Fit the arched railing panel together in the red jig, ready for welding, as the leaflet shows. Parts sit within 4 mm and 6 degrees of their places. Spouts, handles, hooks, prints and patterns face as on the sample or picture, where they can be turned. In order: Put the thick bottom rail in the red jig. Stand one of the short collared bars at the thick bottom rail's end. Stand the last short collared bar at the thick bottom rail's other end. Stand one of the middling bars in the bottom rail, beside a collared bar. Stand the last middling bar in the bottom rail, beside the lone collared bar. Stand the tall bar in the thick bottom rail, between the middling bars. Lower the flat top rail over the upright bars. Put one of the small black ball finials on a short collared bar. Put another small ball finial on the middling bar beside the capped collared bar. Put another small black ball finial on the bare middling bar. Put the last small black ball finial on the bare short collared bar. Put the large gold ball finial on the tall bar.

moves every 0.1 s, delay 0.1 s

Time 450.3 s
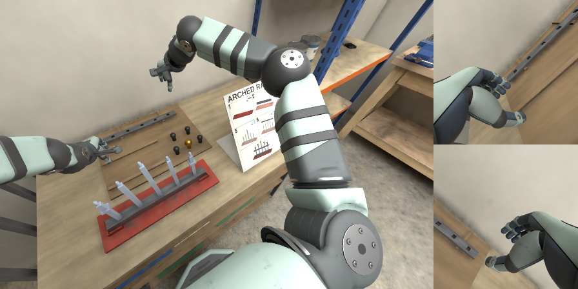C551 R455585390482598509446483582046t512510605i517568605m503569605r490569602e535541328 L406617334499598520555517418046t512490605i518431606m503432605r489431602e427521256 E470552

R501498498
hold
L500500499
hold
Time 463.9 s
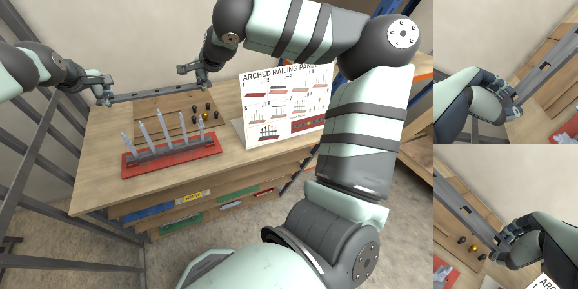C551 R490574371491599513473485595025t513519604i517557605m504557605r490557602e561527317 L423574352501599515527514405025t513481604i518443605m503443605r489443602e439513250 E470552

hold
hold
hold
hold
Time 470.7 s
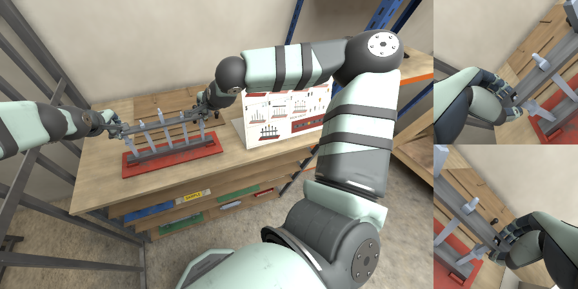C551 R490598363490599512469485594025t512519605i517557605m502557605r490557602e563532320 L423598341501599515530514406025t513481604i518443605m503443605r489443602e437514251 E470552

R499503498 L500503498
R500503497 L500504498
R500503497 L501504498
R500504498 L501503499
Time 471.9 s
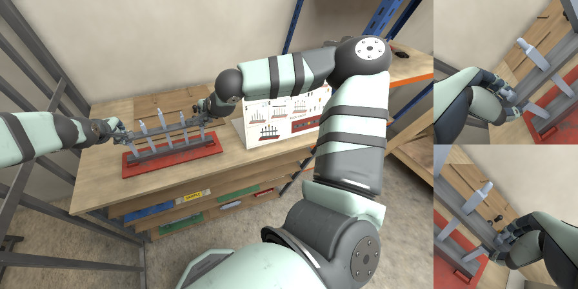C551 R490605363490599513469485594025t512519605i517557605m502557605r490557602e562535322 L423606342501599516530515406025t512481604i518444605m503443605r489443602e436517254 E470552

R499503498 L500504498
R499503498 L500504498
R500503498 L501504498
R500503498e497505503 L501503498
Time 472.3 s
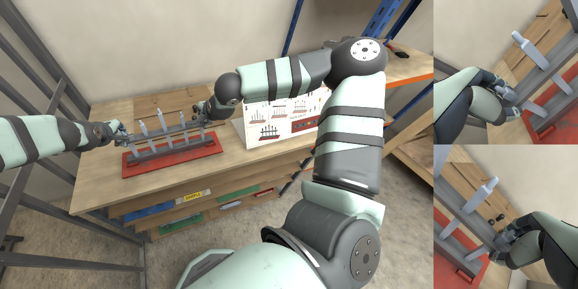C551 R489608362490599513469485594025t512519605i517557605m502557605r490557602e562536323 L423608341501599516530515406025t512481604i518444605m503443605r489443602e436518255 E470552

Re497505504
R499500498 L500501498
hold
hold
Rt501515496i500492498m501496498r500498499 Lt503484496i500507498m500502500
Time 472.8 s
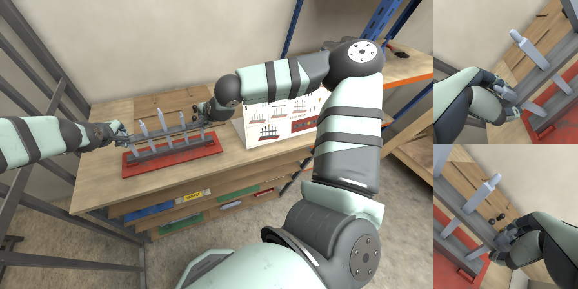C551 R489608363490599513469485594026t512519604i517557605m503558605r490558602e562537324 L423608342501599516530515406026t512482604i518443605m503442605r489443602e436518256 E470552

R499499498t500505499i500497499m500499499r500499500 Lt501495499i500503500m500501500r500501500
Rt500499500i500501500m500501500r500501500 Lt500501500i500499500m500499500r500499500
hold
Rt500499500i500501500m500501500r500501500 Li500499500m500499500r500499500
Ri500501500m500501500r500501500 L500500498t500501500i500499500m500499500r500499500
Rt501497500i500503500m500503500r500503500 Lt500503500i500497500m500497500r500497500
R500498499t501494500i500506500m500506500r500506500 Lt501506500i500493500m500493500r500492500
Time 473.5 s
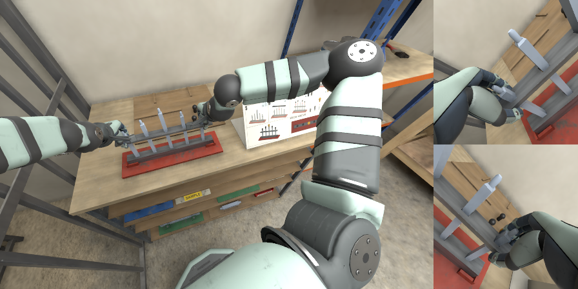C551 R489608362490599513469485594030t512517605i517559605m502559605r490559602e561537324 L423609342501599516530515406030t512484604i518441605m503441605r489441602e436518256 E470552

R500496499t501493500i500509500m501508500r500509500 L499496499t501507500i500491500m500491500r500490500
R500493499i500507500m501507500 L499493499t500505500r500493500
R500488498 L500488498t500502500
R501483498t500499500i500501500 L500483498
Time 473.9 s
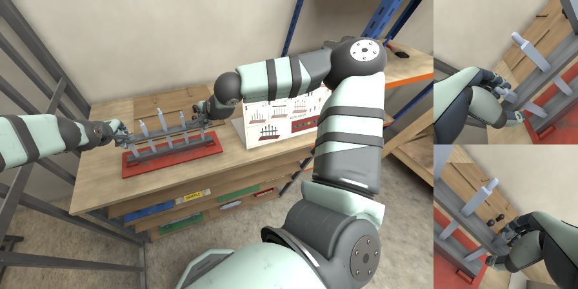C551 R489606363490599513469485594044t513510605i517568605m503568605r490568602e562536323 L423607342501599515531514406045t513490604i518433605m503432605r489432603e436518255 E470552

R501479499 L499479498
R502477503t500503500i500498500m500498500r500498500 L496477499
R505479511498499501500t500502500i500499500m501500500r500496500 L490476500
R507484519496497503500t500507500i500497500m500499500 L482475502
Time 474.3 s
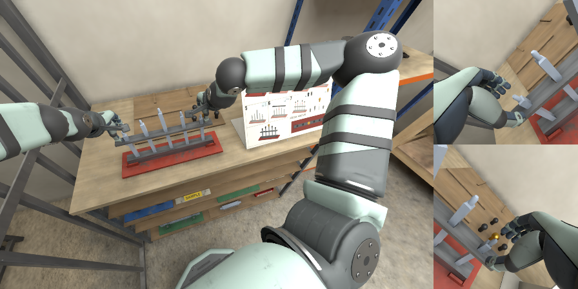C551 R490597364490599512469485594044t513511605i517568605m503568605r490568602e563533321 L422598342501599516530515406045t513490604i518432605m503432605r489432602e437515252 E470552

R505493528495495506500t500501500i500499500m500499500r500499500 L473474503
R501503535494494507500t500502500i500499500m500499500r500499500 L466474504
R493515536494494508500t500509498i500494499m500496499 L461474505
R485524533494494508500t500501500i500498500m500499500 L459474504
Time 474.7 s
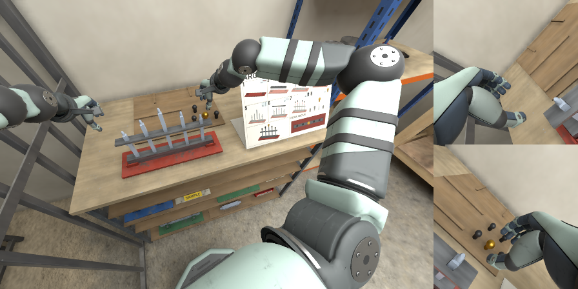C551 R491596377480598502463490592040t513514605i517566605m503567605r490565602e569538322 L409586344501599515530515406045t513490604i518432605m503432605r489432602e431514248 E470552

R480530530495495507500t500502500e481525518 L462476503
R478533527496496506500t500496501m500499501 L468480502
R480531523496497505500t500497500 L478485501
R483525519497497504500 L486490500
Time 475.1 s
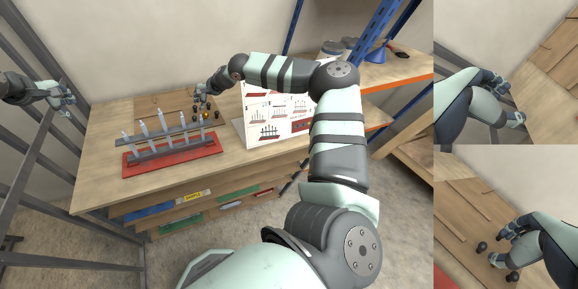C551 R482610391471595492457494590036t513516605i517564605m503565605r490565602e562548329 L394577346501599515530514406045t513490604i518432605m503432605r489431602e425516247 E470552

R488518514 L494495499
R493511508499499501500
R497504503
hold
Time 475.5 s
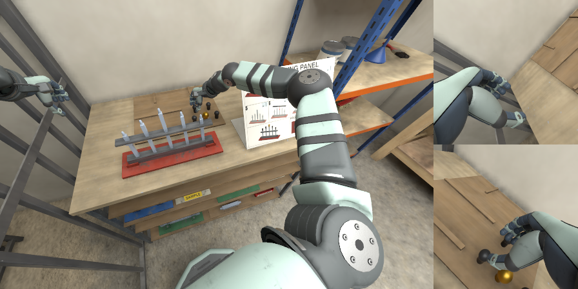C551 R478618396469594489454496589037t513514604i517564605m503564606r490565602e554554332 L392575346501599515530515406045t513490604i518432605m503432605r489431602e423517248 E470552

L500499498
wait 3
L500500499
R501499499 L500500500
hold
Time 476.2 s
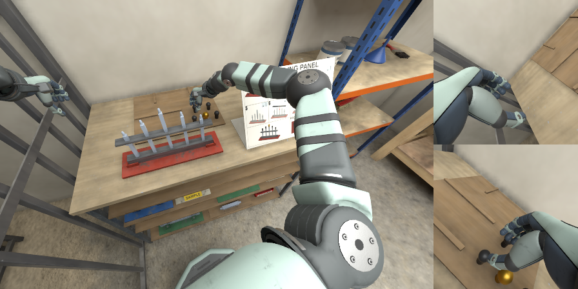C551 R478618397469594489454495589037t513514604i517564605m503564606r490565602e553554333 L392575346501599515530515406045t513490604i518432605m503432605r489431602e423517248 E470552

hold
hold
R499503498
R499508498
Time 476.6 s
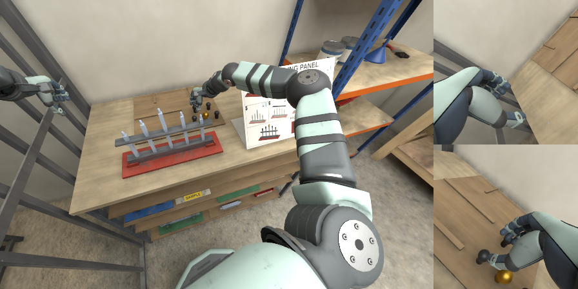C551 R478618397469594489454495589037t513514604i517564605m503564606r490565602e553554333 L392575347501599515530515406045t513490604i518432605m503432605r489431602e423518248 E470552

R498513498501500501500
R498517498
R498521497
R497521497
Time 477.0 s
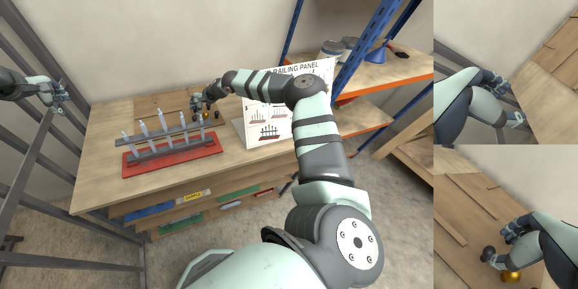C551 R477625397468594489454494589037t513514604i517564605m503564606r490565602e553557333 L392575347501599515530515406045t513490604i518432605m503432605r489431602e423517248 E470552

R498517497
R499511498t500502500i500498500m500498500r500498500
R499506499t500505500i500495500m500494500r500495500
R499503498i500495500
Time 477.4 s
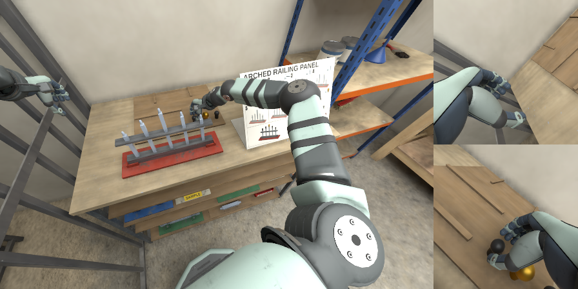C551 R476632396468594489454494589035t513515604i517563605m504563606r490564602e551561334 L392575347501599515530515406045t513490604i518432605m503432605r489431602e423517248 E470552

R500501498t500504500i500494500m500494500r500495500
Rt500504500i500494500m500494500r500495500
Ri500494500m500494500r500495500
Rt500504500i500494500m500494500r500495500
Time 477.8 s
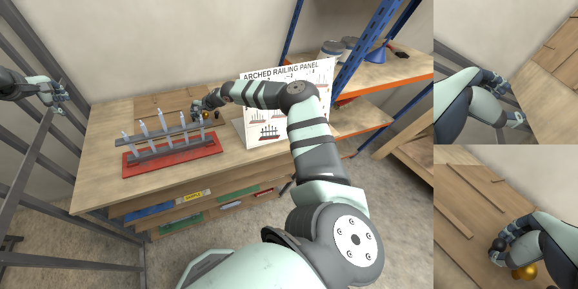C551 R476633396468594489454494589023t513520604i517556606m504555606r490557602e551562334 L392575347501599515530515406045t513490604i518432605m503432605r489431602e423517248 E470552

Rt500499500i500499500m500494500r500495500
Rt500502499i500498499m500499499r500494500
Rt501509498i500495498m500499498r500494500
Rt501514497i500492498m500498498
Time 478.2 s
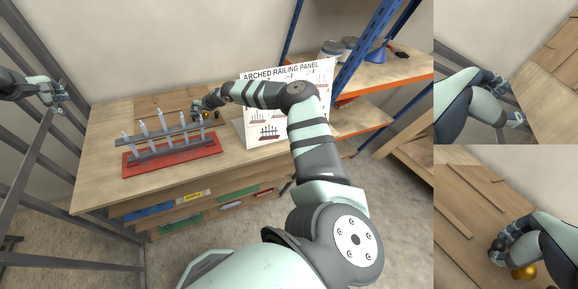C551 R476633396468594489454494589021t513519604i517554605m503552606r490551602e551562334 L392575347501599515530515406045t513490604i518432605m503432605r489431602e423517248 E470552

Rt501511498i500494499
hold
Ri499493498r500499500
R500496499t501510498m500496499
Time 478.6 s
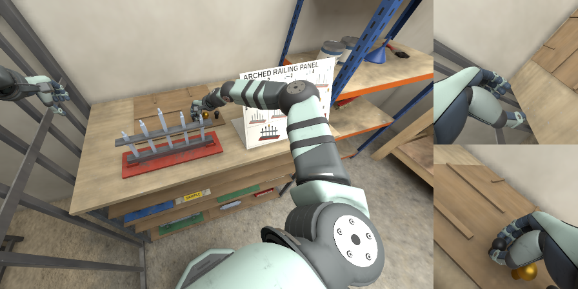C551 R476633396468594489454494589019t513521604i518554606m503553605r490548602e551562334 L392575347501599515530515406045t513490604i518432605m503432605r489431602e423517248 E470552

R499492499
R499487498t501511497
R497482497
R493475496500498501500t501512497i500492498
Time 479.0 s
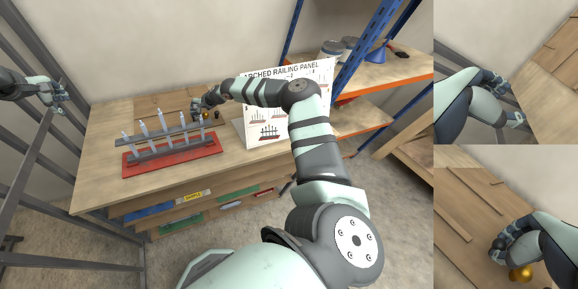C551 R476629396468594489454494589019t513521604i517553606m503552605r490547602e551560334 L392575347501599515530515406045t513490604i518432605m503432605r489431602e423517248 E470552

R487471493499497502500t501514496i500491497
R480467489499496502500
R474465487499495502500e484490499
R471465484498495502500m501496498
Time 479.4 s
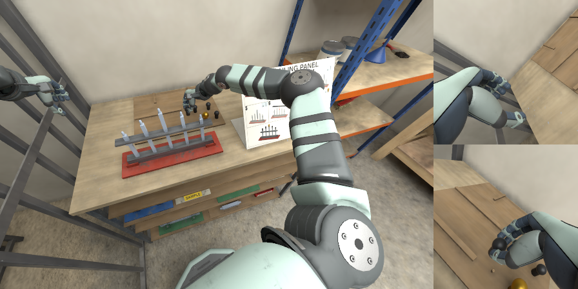C551 R469616393466593487450494586018t513522604i518553606m503552606r490547602e549554333 L392575347500599515530515406045t513490604i518432605m503432605r489431602e423517248 E470552

R470466482498495501500
R468467479499495501500
R468468477499496501500
R469471475499497500500
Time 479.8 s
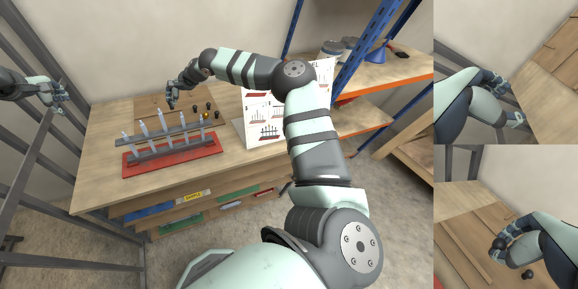C551 R455602385465592482444495583018t513522604i518553606m504553605r490547602e542548331 L392575347501599515530515406045t513490604i518432605m503432605r489431602e423517248 E470552

R469473473500498499500
R469475470500499499500
R471478468500499498500
R473482464500500498500
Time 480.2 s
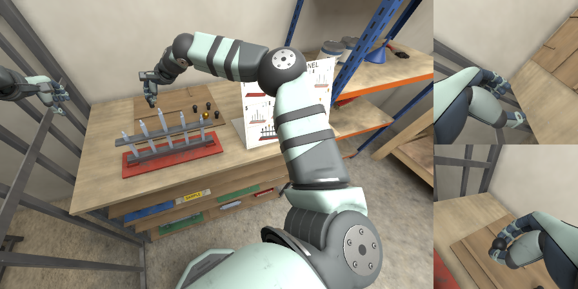C551 R441590374467592480442496581018t513522604i518553606m504553605r490547602e533541327 L392575347501599515530515406045t513490604i518432605m503432605r489431602e424517248 E470552

R474485461501502498500
R478490458502505498500e482491489
R481495457502506499500e484492490
R486499460502506499500e486492489
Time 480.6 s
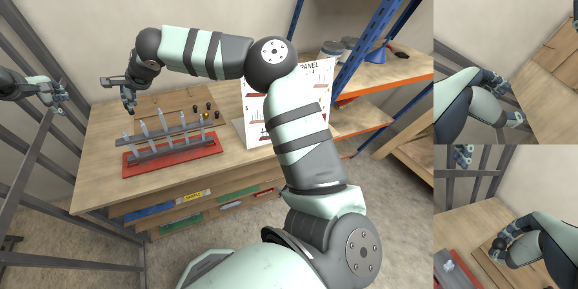C551 R430585357469594484446496584018t513522604i518553606m504553605r490547602e525535322 L392575347501599516530515406045t513490604i518432605m503432605r489431602e424517248 E470552

R491502465502506499500
R495503474502505500500
R498502484502503501500
R501501492
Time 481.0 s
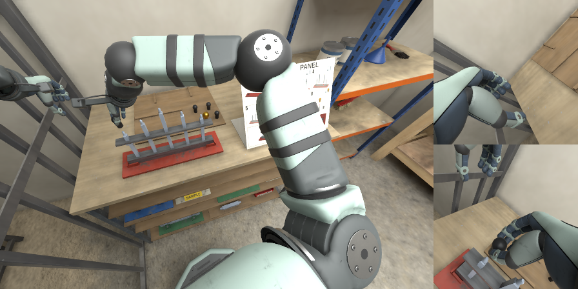C551 R426586344468594490452494588018t513522604i518553606m504553605r490547602e520531318 L392575347501599516530515406045t513490604i518432605m503432605r489431602e424518248 E470552

hold
hold
hold
hold
hold
